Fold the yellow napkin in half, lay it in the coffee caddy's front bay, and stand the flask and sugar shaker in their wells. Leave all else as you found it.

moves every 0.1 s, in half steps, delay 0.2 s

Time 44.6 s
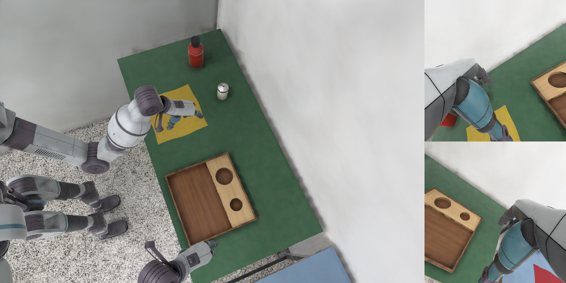C570 R494765241500600501593500538086t521486652i522629653m508555599e400702138 L480772369500600500407500462085t521514652i522371653m508445593e382798336

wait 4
R499500502i500498501 Li500502501
R496506514t500504501i500489502 L496506507t500497501i500511502e494506515
R495514532t500507502i500486502 L494514515t500493501i500514502e487512531
R490528557t500509501i500486501 L487524527t500490501i500514501e474522557
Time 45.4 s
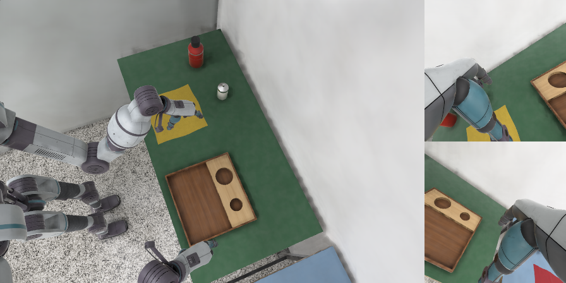C570 R494765241500600501593500538085t521486652i522629653m508554593e400702138 L480772369500600500407500462085t521514652i522371653m508445593e382798336

R488536576t500510500i500489500 L484530537t500489501i500511500e464526579
R484544592t500511500i500489500 L479538545t500490500i500510500e455528594
R481544602t500510500i500489494 L478540550t500490500i500510495e449526600
R479546605t500510500i501490489 L476542551t500489500i501510489e444522602
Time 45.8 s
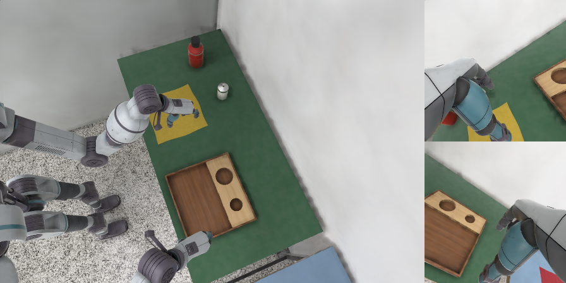C570 R492770251500600501592500538066t522497654i522611655m508554593e406723143 L478777374500600501407500462066t522503653i522389655m508445593e377802347

R480548606t500509499i502491484 L475542552t500491498i502510484e438516603
R480550606t500510493i502494488 L474542550t500490493i502509486e437510602
R480550606t501511486i501497492 L476544551t501490486i501503492e435504601
R481550605t502511482i500498497 L474546550497498501500t502490482i501502497e433498600
